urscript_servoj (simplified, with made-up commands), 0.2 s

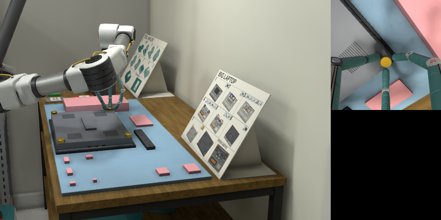R joints 131 36 -84 102 -73 103 -131, 549 -74 60, 0 0 -100, 94 33 0, 28, tips 0 -20 199, 18 11 200, -17 10 199. Torso joints 86. Base. Camera 228 -1886 553, 28 92 -27, 96 -29 1
servoj([2.2855, 0.6360, -1.4695, 1.7873, -1.2704, 1.7915, -2.2802])
rq_move(214)
set_thumb([0.000, -0.020, 0.199])
set_index([0.018, 0.011, 0.200])
set_middle([-0.017, 0.010, 0.199])
set_torso([0.086])
set_base([0.000, 0.000, 0.0000])

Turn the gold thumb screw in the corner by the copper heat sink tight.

servoj([2.2511, 0.6326, -1.4284, 1.7911, -1.2915, 1.8154, -2.7751])
rq_move(225)
set_thumb([0.000, -0.015, 0.199])
set_index([0.014, 0.008, 0.200])
set_middle([-0.014, 0.008, 0.199])
set_base([0.000, 0.000, 0.0001])
